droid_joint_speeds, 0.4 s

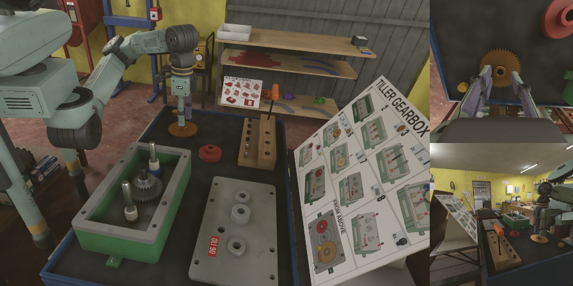R joints -83 107 56 124 55 106 138, 530 85 57, 0 -1 -100, -16 -99 1, 39. Torso joints 600. Base. Camera 558 -651 480, 9 81 -58, 100 -7 6

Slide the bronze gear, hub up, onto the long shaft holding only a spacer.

[-0.01, 0.00, 0.01, 0.00, 0.01, 0.00, -0.01, 0.68, 0.000, 0.000, 0.000, 0.000]
